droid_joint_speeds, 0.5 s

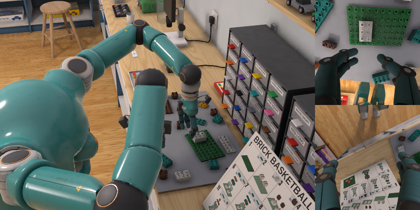R joints 124 63 -60 120 118 -101 6, 366 -102 277, 0 1 -100, 9 100 1, 126, tips 0 -75 146, 12 74 147, -12 74 147. L joints 98 85 -76 116 -86 80 -13, 457 286 82, 1 0 -100, 39 -92 0, 41, tips 0 30 145, 12 -28 146, -12 -28 146. Torso joints 403. Base. Camera 446 -827 955, -8 82 -57, 100 9 -1

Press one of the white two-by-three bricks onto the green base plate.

[0.00, 0.00, 0.00, 0.00, 0.00, 0.00, 0.00, 0.00, 0.000, 0.000, 0.000, 0.000, 0.000, 0.000, 0.000, 0.000, 0.000, 0.00, -0.08, 0.02, -0.37, 0.05, 0.05, -0.27, 0.68, 0.000, 0.000, 0.000, 0.000, 0.000, 0.000, 0.000, 0.000, 0.000, 0.000, 0.000, 0.000, 0.000]
